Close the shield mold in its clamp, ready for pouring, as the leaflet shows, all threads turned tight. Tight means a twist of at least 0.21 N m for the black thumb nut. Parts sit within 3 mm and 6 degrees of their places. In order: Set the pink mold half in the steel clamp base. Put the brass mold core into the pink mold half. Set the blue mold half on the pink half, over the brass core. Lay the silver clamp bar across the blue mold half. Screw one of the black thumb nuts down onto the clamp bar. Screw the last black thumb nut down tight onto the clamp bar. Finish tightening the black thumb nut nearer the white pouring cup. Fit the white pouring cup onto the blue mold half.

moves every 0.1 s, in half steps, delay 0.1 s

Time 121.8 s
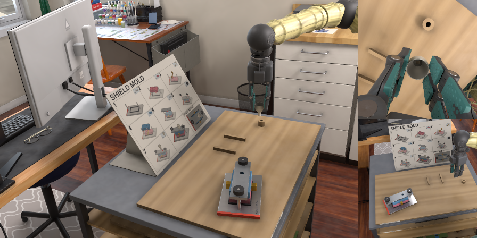C527 R559640538499600500597501474032e655586612

R456480371e406474429
R456482369e409478423
R456486371e413480420
R458490371498498500500e416486416
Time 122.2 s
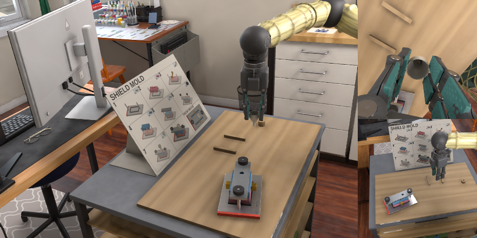C527 R549634511500600501597501475032e634580596

R456494369e418488410
R456498369e421492404
R457504377e429496405
R462512392500498502500e440502414
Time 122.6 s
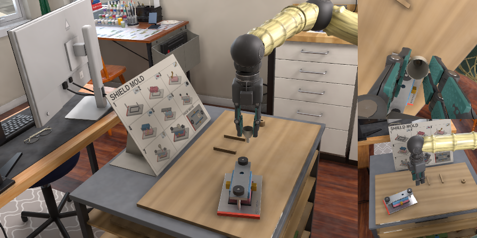C527 R540633482500600500597500476032e615577576

R470518415e454508433
R481524442e468512455
R489522469
hold
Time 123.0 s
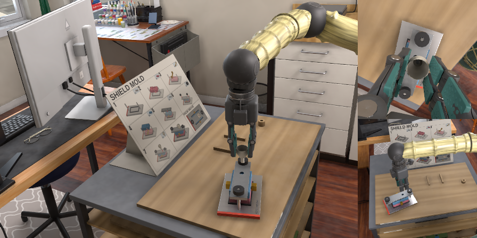C527 R533636463500600500597500476032e604578560

hold
hold
R500500500
R500508500500500502500
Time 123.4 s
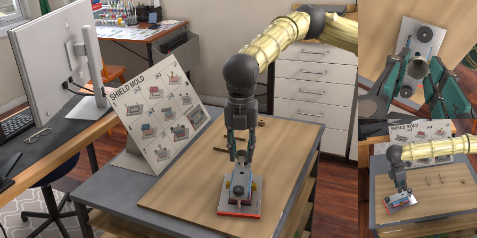C527 R533638462500600500597500476032e603579559

R500520500
R500526502498500502500
R500524500
R500518500e498514504
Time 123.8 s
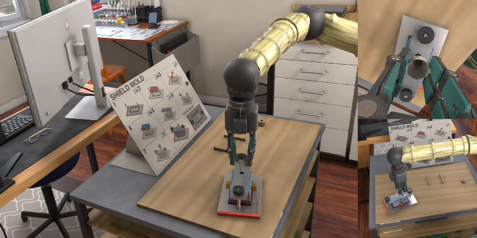C527 R533641462498600499597501476032e603580560

R500518500e496514502
R500518500e496510500
R502516500e498506500
R502512500e498506500
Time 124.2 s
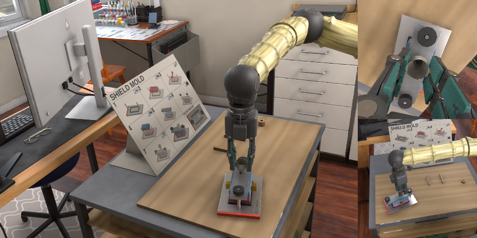C527 R532645462498600499597501476032e603582560

R500510500e498506500
Re498504500
R500502498
hold
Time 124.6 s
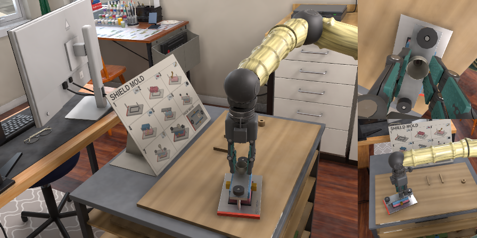C527 R533648462498600499597501476032e603583561

hold
R500502500500500500518
R500500500
hold
R500494498
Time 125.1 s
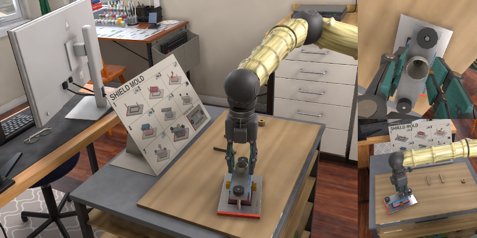C527 R533648462498600499597501476050e603583561

R500482498
R500468500
R500444500e506476497
R500422500500500498500e507470493
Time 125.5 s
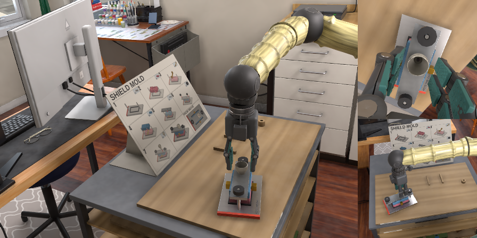C527 R533644462498600499597502476050e603581560

R500412500e509460489
R502414500502500498500e509458487
R502434500e507468489
R500458500e505480492
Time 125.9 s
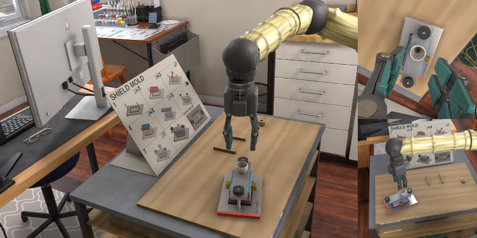C527 R533626462499600499597501476050e605573558

R498480500
hold
hold
R500500500
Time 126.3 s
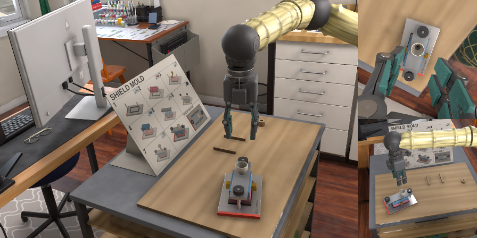C527 R533620462499600500597501476050e606570557

hold
hold
hold
hold
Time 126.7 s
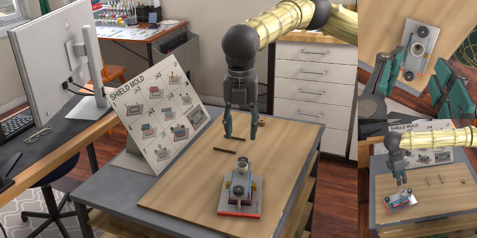C527 R533620462499600500597500476050e606570557

hold
hold
hold
hold
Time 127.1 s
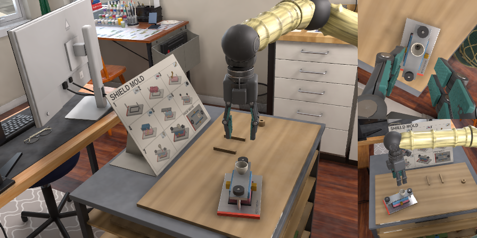C527 R533620462499600500597500476050e606570557

done
